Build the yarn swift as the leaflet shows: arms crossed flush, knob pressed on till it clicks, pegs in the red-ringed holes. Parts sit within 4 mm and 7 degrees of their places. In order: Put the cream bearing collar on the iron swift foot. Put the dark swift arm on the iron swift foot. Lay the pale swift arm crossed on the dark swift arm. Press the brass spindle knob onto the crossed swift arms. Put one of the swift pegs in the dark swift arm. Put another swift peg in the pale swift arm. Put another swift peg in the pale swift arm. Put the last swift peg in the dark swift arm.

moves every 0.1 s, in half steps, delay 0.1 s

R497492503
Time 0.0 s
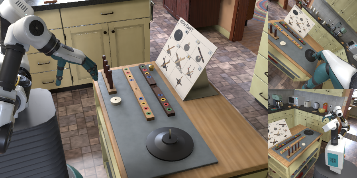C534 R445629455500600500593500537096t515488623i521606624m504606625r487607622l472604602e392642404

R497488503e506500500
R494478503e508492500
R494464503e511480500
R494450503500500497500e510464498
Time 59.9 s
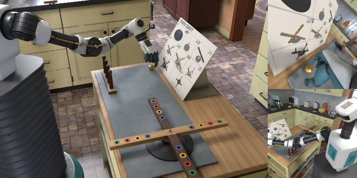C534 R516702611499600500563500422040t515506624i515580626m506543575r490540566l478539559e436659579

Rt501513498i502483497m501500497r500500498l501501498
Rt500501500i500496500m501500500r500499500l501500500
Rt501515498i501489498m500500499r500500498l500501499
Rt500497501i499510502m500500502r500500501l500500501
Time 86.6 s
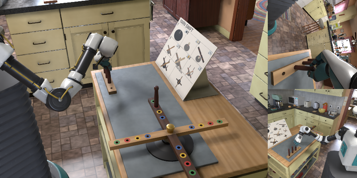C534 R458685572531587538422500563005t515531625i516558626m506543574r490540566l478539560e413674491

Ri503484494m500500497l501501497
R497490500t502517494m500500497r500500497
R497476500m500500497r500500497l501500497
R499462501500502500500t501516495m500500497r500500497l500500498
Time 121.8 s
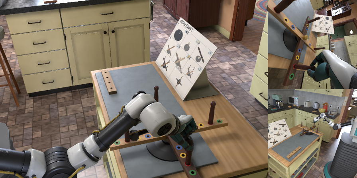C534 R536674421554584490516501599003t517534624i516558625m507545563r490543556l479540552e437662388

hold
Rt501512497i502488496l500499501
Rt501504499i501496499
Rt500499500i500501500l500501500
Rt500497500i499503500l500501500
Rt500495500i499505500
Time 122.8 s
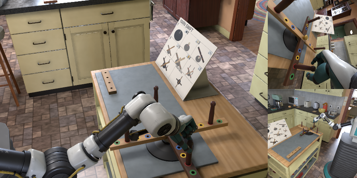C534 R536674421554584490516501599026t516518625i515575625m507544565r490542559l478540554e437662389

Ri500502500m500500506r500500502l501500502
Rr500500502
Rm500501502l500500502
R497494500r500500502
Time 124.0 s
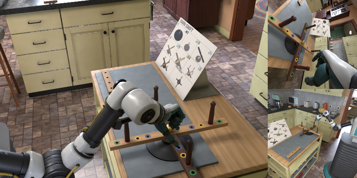C534 R522659417553584490516501599040t515509625i515584625m507544574r490540566l479539560e435665388

R421476470
R444484481
R469492490
hold
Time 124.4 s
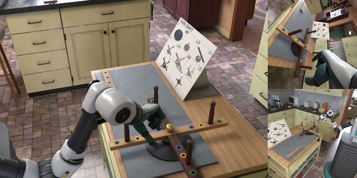C534 R508655412553584490517501599040t515509625i515584625m507544574r490540566l479539560e431671386

hold
hold
hold
hold
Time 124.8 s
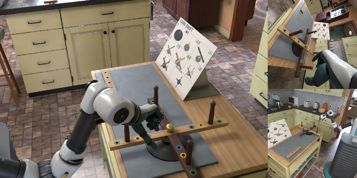C534 R507655411552585490517501599040t515509625i515584625m507544574r490540566l479539560e430671385

hold
hold
hold
hold
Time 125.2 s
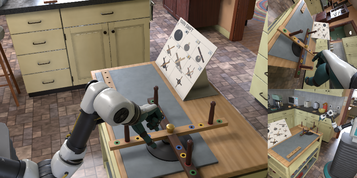C534 R507655411552585490517501599040t515509625i515584625m507544574r490540566l479539560e431671385

hold
hold
hold
hold
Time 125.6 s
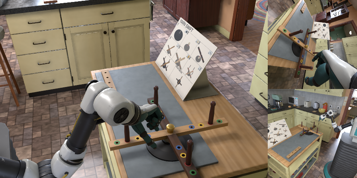C534 R507655411552585490517501599040t515509625i515584625m507544574r490540566l479539560e431671385

done
